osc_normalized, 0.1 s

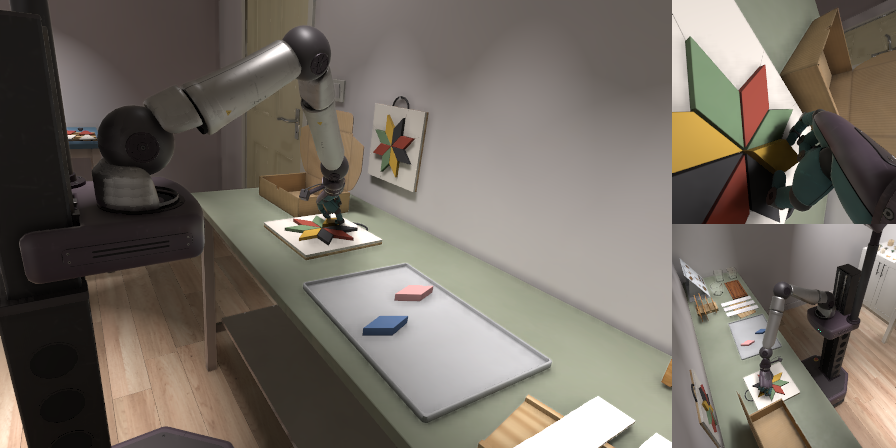R 635 226 26, 42 -11 -90, 5 99 -9, 23, tips 17 20 107, 17 72 107, 6 45 63, -10 43 55, -22 42 50. Base. Camera -48 -748 465, 54 76 -35, 83 -55 8

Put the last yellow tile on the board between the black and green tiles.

[0.012, 0.007, -0.007, 0.000, 0.000, 0.000, 0.84, 0.000, 0.000, 0.000, 0.000, 0.000, 0.000, 0.000, 0.000, 0.000, 0.000, 0.000, 0.000, 0.000, 0.000, 0.000, 0.000, 0.000, 0.000]
